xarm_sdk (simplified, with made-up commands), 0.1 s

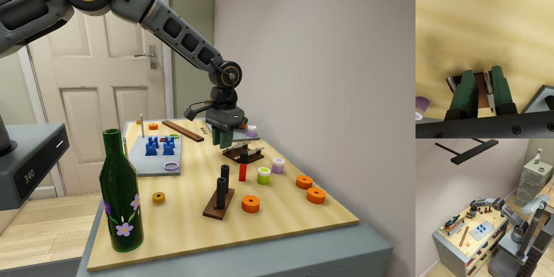R 624 55 65, 0 0 -100, -42 91 0, 21. Base. Camera 444 -528 317, 21 90 -37, 97 -22 1
arm.set_servo_cartesian([624.4, 54.6, 64.9, -179.9, 0.0, -155.5])
arm.set_gripper_position(190)
base.move(0.0, 0.0, 0.0)

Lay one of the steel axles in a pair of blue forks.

arm.set_servo_cartesian([624.5, 54.7, 62.3, -179.9, 0.0, -155.3])
